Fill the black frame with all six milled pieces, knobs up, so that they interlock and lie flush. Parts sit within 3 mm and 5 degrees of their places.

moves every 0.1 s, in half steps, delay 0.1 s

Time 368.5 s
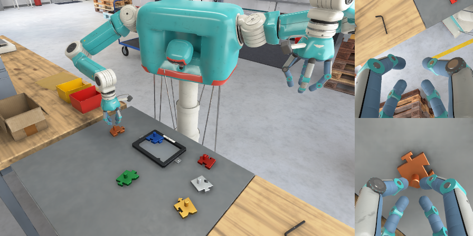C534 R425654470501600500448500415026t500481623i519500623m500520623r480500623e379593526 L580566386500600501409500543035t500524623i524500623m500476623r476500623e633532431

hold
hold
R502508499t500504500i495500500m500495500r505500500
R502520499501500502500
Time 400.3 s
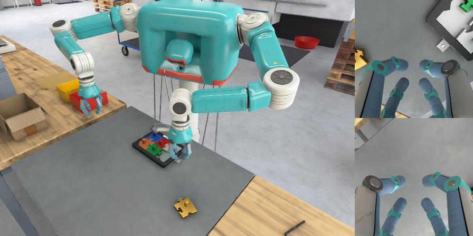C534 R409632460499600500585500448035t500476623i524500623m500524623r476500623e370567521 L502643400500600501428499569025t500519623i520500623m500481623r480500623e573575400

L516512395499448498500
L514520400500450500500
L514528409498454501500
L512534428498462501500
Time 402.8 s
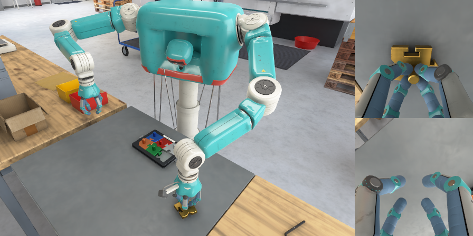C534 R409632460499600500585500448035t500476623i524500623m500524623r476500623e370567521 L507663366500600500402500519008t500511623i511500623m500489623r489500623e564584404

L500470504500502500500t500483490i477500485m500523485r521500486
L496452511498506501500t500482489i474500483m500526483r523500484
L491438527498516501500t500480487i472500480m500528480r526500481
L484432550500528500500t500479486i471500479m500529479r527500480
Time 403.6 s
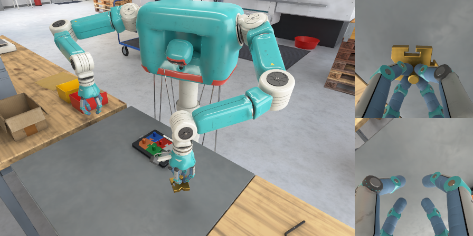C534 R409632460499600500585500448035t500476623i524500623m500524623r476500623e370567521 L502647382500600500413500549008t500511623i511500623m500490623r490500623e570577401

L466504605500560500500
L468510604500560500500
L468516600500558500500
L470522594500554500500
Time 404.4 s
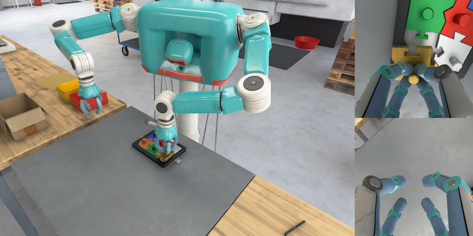C534 R409632460499600500585500448035t500476623i524500623m500524623r476500623e370567521 L489654421500600500475500597008t500511623i511500623m500490623r490500623e556582405

L498506510
hold
hold
hold
L501496502501496502500
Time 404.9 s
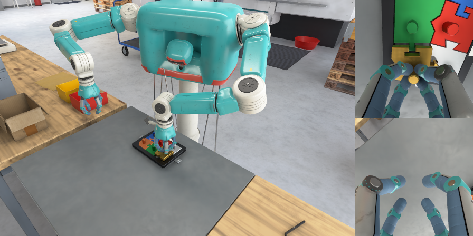C534 R409632460499600500585500448035t500476623i524500623m500524623r476500623e370567521 L488657424500600500481500598008t500511623i511500623m500490623r490500623e554583406

L501498502504494503500
hold
L500500500
L501502502
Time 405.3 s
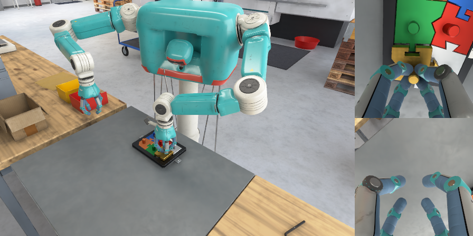C534 R409632460499600500585500448035t500476623i524500623m500524623r476500623e370567521 L488658424499600501479499598008t500511623i511500623m500490623r490500623e555584406

L501506502
L501506502
L501506502
L501506502e503514505
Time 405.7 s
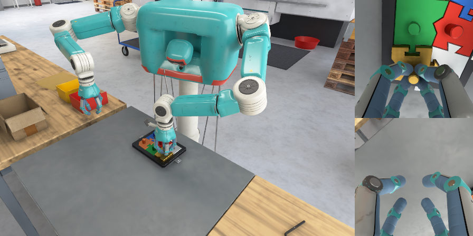C534 R409632460499600500585500448035t500476623i524500623m500524623r476500623e370567521 L488659424499600501479499598008t500511623i511500623m500490623r490500623e555585406

L501508502m501529479e503514505
L501504502m501529479
L501500502m501529479
Lm501529479
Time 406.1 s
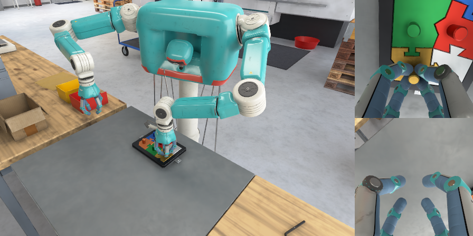C534 R409632460499600500585500448035t500476623i524500623m500524623r476500623e370567521 L488662424499600501479499598008t500511623i511500623m500490623r490500623e555587407

Lm501529479
Lm501529479
Lt500489494i484500491m501516491r515500491
Lt500499500i499500500m500501500r501500500
Lt500501500i501500500m500499500r499500500
Lt500502500i502500500m500498500r498500500
L500498500t500503499i503500499m500497499r497500499
L501496502t500508499i507500499m500492499r492500499
L503486501t500516499i515500499m500484499r484500500
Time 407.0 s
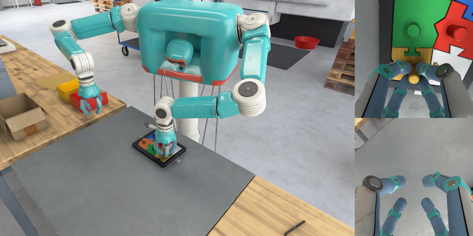C534 R409632460499600500585500448035t500476623i524500623m500524623r476500623e370567521 L488662424499600501479499598013t500514624i514500624m500487624r487500623e555587407

L504474500t500516500i517500500m500483500r483500501
L511454495
L525434488
L544422481
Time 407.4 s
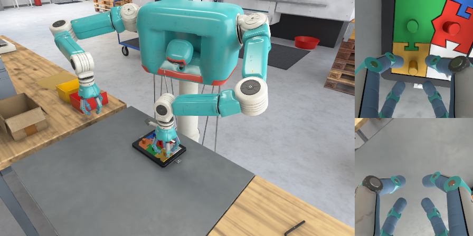C534 R409632460499600500585500448035t500476623i524500623m500524623r476500623e370567521 L489656424499600501479499598046t500530623i529500623m500471623r471500623e557584405

L562418473i501500500
L573420467497500499500
L579428465
L575440467499500498500
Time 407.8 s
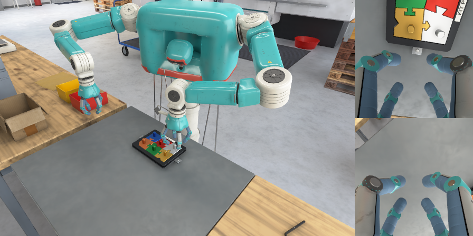C534 R409632460500600500585500448035t500476623i524500623m500524623r476500623e370567521 L501640418499600500479499598050t500532623i532500623m500469623r468500624e570573400

L564454472
L550468479
L533478486
L519486493
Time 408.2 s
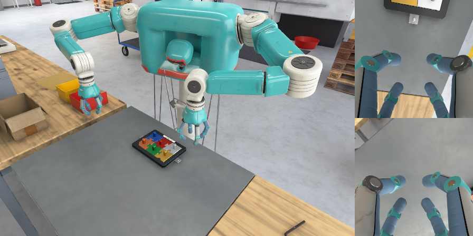C534 R409632460499600500585500448035t500476623i524500623m500524623r476500623e370567521 L515630411499600500479500598050t500532623i532500623m500468623r468500624e585564399

L508494498
hold
hold
hold
hold
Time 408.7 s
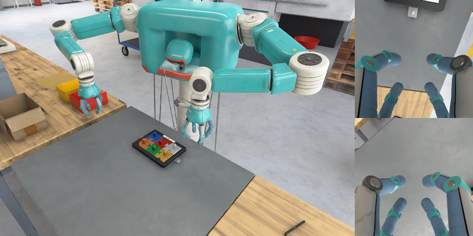C534 R409632460499600500585500448035t500476623i524500623m500524623r476500623e370567521 L517628410500600500479500598050t500532623i532500623m500468623r468500624e588563399

hold
L501500502
hold
hold
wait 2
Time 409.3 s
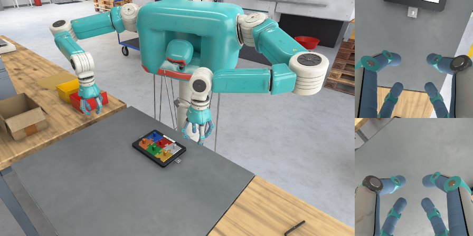C534 R409632460499600500585500448035t500476623i524500623m500524623r476500623e370567521 L517628411500600500479500598050t500532623i532500623m500468623r468500624e588563399

hold
hold
hold
hold
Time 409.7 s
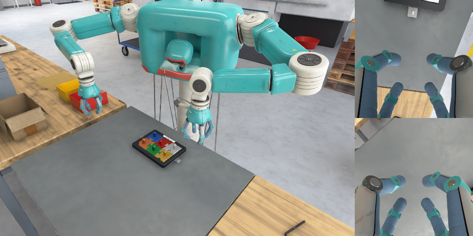C534 R409632460499600500585500448035t500476623i524500623m500524623r476500623e370567521 L517628411500600500479500598050t500532623i532500623m500468623r468500624e588563399

hold
hold
hold
hold
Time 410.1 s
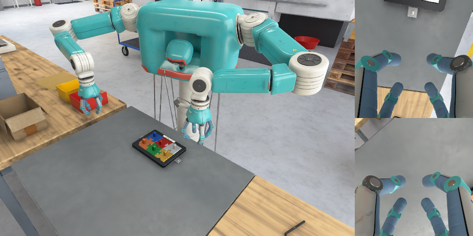C534 R409632460499600500585500448035t500476623i524500623m500524623r476500623e370567521 L517628411500600500479500598050t500532623i532500623m500468623r468500624e588563399

done
